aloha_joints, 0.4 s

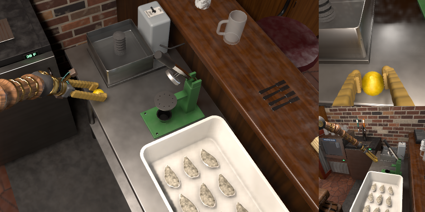R joints -56 33 105 105 -31 110, 697 727 29, 68 12 -72, 17 -99 0, 47. Camera 463 -164 1321, 29 46 -84, 88 -46 5
[-0.982, 0.579, 1.825, 1.832, -0.542, 1.922, 0.33]

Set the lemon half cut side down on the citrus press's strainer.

[-0.977, 0.549, 1.820, 1.886, -0.549, 1.854, 0.29]
